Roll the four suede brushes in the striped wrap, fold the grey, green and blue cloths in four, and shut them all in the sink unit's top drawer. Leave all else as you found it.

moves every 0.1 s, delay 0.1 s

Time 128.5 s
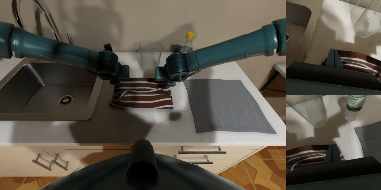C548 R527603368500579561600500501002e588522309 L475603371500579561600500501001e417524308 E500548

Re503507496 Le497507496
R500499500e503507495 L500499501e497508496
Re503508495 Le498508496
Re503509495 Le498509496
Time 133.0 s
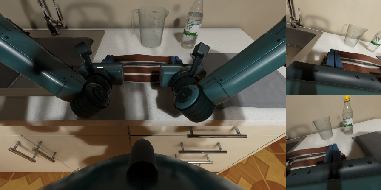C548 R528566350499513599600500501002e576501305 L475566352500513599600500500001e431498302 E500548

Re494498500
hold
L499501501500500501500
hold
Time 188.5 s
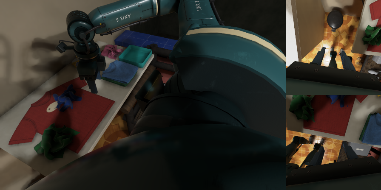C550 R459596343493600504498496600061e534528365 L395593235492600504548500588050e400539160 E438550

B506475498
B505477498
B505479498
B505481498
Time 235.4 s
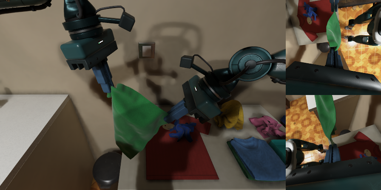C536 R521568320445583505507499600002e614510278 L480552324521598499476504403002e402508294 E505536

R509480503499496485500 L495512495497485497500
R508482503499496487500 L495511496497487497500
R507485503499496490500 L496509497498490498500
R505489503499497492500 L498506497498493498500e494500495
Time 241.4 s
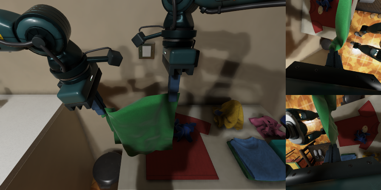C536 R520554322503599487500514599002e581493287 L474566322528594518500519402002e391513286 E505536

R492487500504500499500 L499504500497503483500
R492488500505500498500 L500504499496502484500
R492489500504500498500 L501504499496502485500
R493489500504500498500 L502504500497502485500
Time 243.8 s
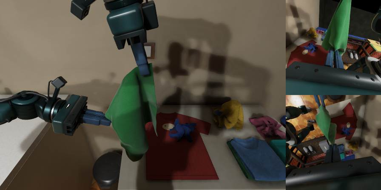C536 R504536322526596510500489599002e556482279 L479574322597526500500500400014e374545270 E505536

hold
hold
hold
hold
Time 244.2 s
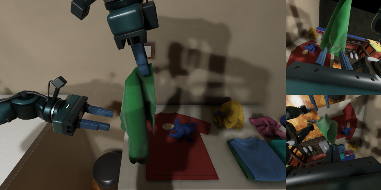C536 R504536322526596510500489599002e556482279 L479574322597526500500500400040e374545270 E505536

hold
L497499500
L493498500500500500503
L489498500
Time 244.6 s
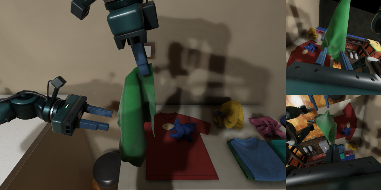C536 R504536322526596510500489599002e556482279 L478573322597526500501500400043e374545269 E505536

L487498500500500500503
L486497500
L486497500
L487497500
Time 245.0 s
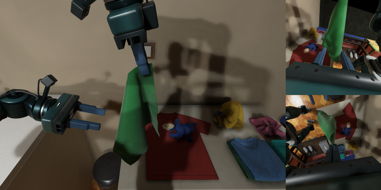C536 R504536322526596510500489599002e556482279 L471572322597526501501500400046e372545264 E505536

L488498500500501500504
L490498500
L492499500500500500500
L496499500
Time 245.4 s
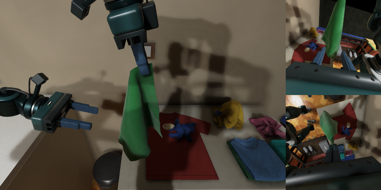C536 R504536322526596510500489599002e556482279 L467571322597526500500500400050e372545262 E505536

hold
hold
hold
hold
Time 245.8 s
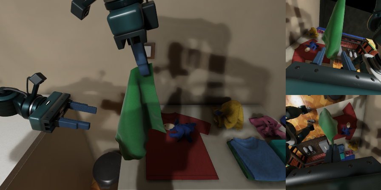C536 R504536322526596510500489599002e556482279 L467571322597526500500500400050e372545261 E505536

hold
hold
hold
hold
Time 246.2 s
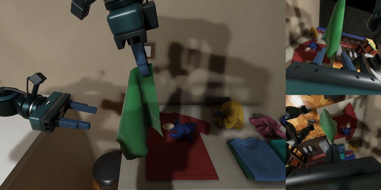C536 R504536322526596510500489599002e556482279 L467571322597526500500500400050e372545261 E505536

hold
hold
hold
hold
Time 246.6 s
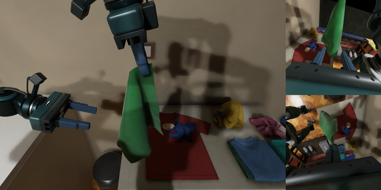C536 R504536322526596510500489599002e556482279 L467571322597526500500500400050e372545261 E505536

hold
hold
hold
hold
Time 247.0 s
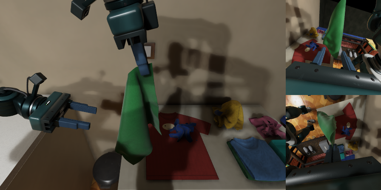C536 R504536322526596510500489599002e556482279 L467571322597526500500500400050e372545261 E505536

hold
hold
hold
hold
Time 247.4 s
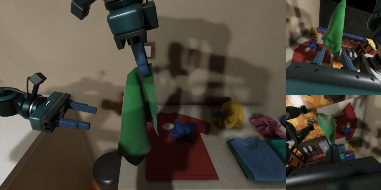C536 R504536322526596510500489599002e556482279 L467571322597526500500500400050e372545261 E505536

hold
hold
hold
hold
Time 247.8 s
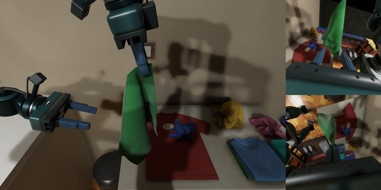C536 R504536322526596510500489599002e556482279 L467571322597526500500500400050e372545261 E505536

hold
hold
hold
hold
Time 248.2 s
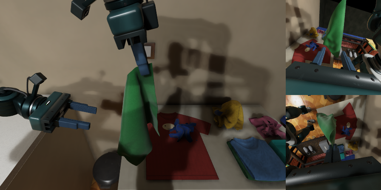C536 R504536322526596510500489599002e556482279 L467571322597526500500500400050e372545261 E505536

hold
hold
hold
hold
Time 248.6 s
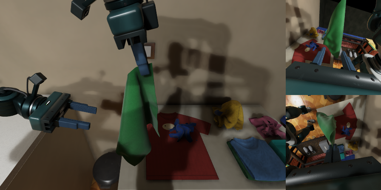C536 R504536322526596510500489599002e556482279 L467571322597526500500500400050e372545261 E505536

hold
hold
hold
hold
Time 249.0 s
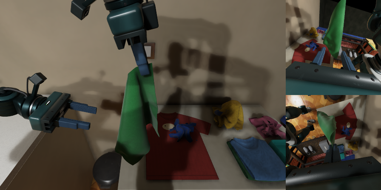C536 R504536322526596510500489599002e556482279 L467571322597526500500500400050e372545261 E505536

hold
hold
hold
hold
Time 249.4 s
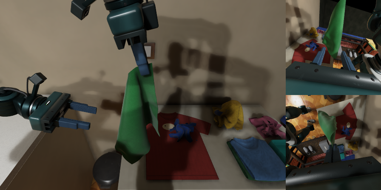C536 R504536322526596510500489599002e556482279 L467571322597526500500500400050e372545261 E505536

hold
hold
hold
hold
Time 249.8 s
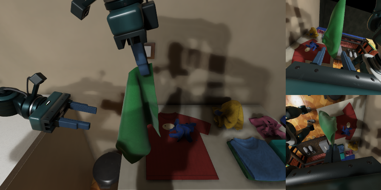C536 R504536322526596510500489599002e556482279 L467571322597526500500500400050e372545261 E505536

hold
hold
hold
hold
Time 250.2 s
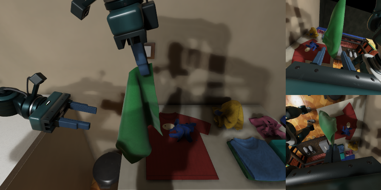C536 R504536322526596510500489599002e556482279 L467571322597526500500500400050e372545261 E505536

R500500500501505502500
R500500500502511504500
R501499500503514506500
R501499499503516507500
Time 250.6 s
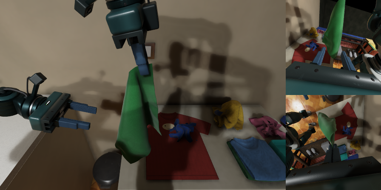C536 R504536322522597510514487598002e557481278 L467571322597526500500500400050e372545261 E505536

R500499499504519508500
R499499500505521509500
R500499500505522510500e509493490
R500499500505523510500
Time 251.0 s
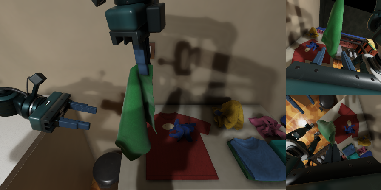C536 R504536322512599511545485588002e562479275 L467571322597526500500500400050e372545261 E505536

R500499500505524510500 L500500500
R500499500504525511500
R501499500504526511500
R501499500504527510500e511497493
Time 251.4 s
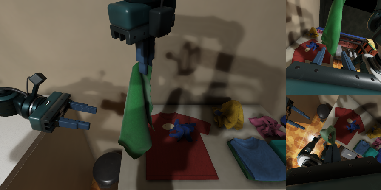C536 R504536322501599516577489563002e566476270 L467571322597526500500500400050e372545261 E505536

R501498500503526509500e512501498
R501499501502526508500e510501499
R501499501501526508500e507499498
R502499500501525507500e507500499
